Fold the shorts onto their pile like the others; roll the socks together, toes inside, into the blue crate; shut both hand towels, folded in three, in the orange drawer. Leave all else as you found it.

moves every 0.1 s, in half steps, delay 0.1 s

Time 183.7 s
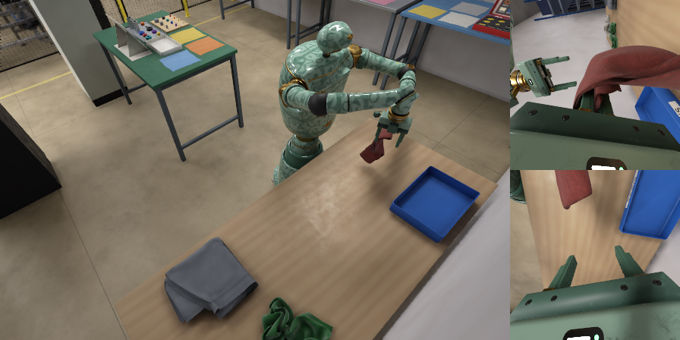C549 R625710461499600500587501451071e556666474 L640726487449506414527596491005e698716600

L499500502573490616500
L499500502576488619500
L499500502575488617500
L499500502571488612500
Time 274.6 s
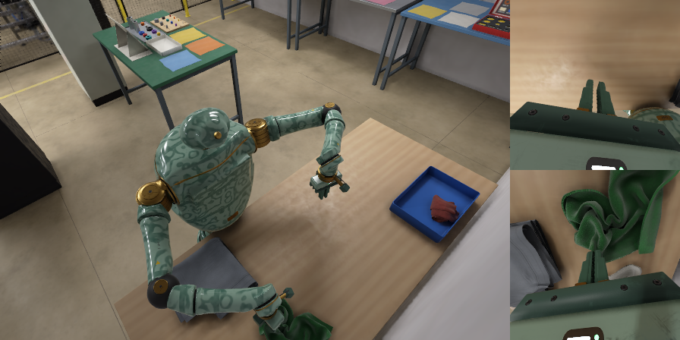C549 R494767314501600500567499426003e422705320 L556737417500600500408500461009e570690488

R500482500
hold
hold
R498498499500502500500
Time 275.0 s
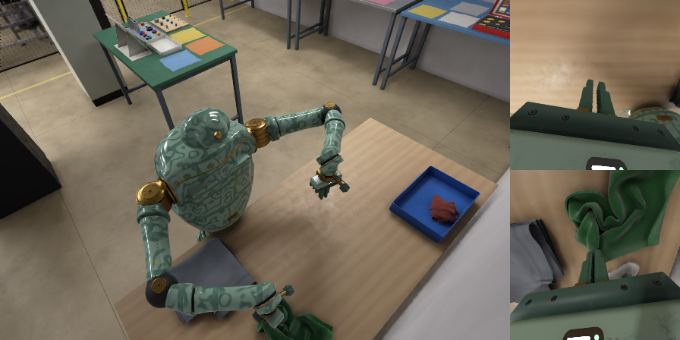C549 R494764314500600500567500426003e422703320 L556737417500600500408500461009e570690488

hold
hold
hold
hold
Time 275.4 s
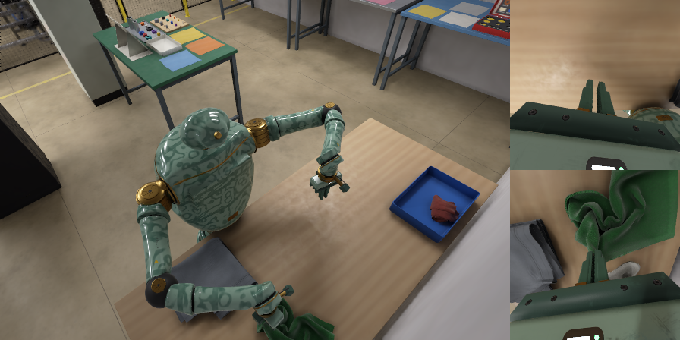C549 R494764314500600500566500425003e422703320 L556737417500600500408500461009e570690488

hold
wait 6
R502488501500502500500
R505476503498506499500
R510462507497508498500
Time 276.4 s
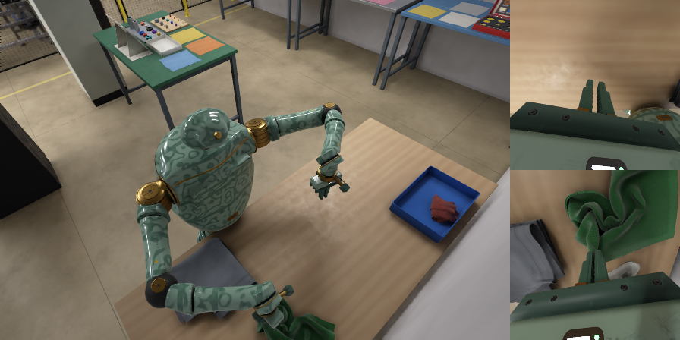C549 R494763314500600500566500425003e422703320 L556737417500600500408500461009e570690488

R512450511497512498500
R515438513497514498500
R517432514496516495500
R518428516496516495500
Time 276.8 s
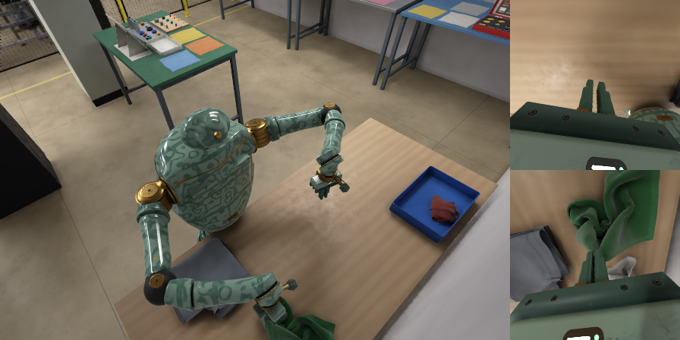C549 R496753316502600498560497420003e424696320 L556737417500600500408500460009e570690488

R518430516496516495500
R519432518496518495500
R519432518496518495500
R519434518496520495500
